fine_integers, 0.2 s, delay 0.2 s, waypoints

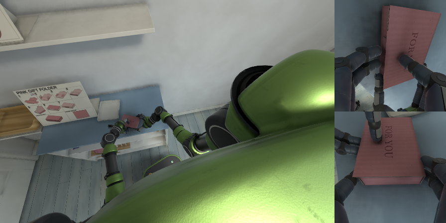R 512 -1 21, 57 63 -53, 76 -65 3, 86, tips 0 -50 145, 12 53 146, -12 53 147. L 518 69 39, 32 -30 -90, 66 -61 44, 26, tips 0 22 145, 12 -21 146, -12 -21 147. Base. Camera 88 -33 892, 40 -23 -89, -51 -86 0
51188,-86,2126,-22210,-10450,-12603,8621,0,-5046,14548,1151,5290,14639,-1152,5280,14687,51771,6878,3894,24889,10916,2480,2620,0,2217,14515,1152,-2113,14622,-1151,-2113,14652,0,0,0

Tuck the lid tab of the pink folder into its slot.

51118,1,2122,-22189,-10399,-12470,7132,0,-3044,14459,1152,3498,14634,-1151,2893,14589,51501,7277,4116,24903,10946,2454,3018,0,2437,14568,1152,-2179,14618,-1152,-2307,14651,-9,-18,-4
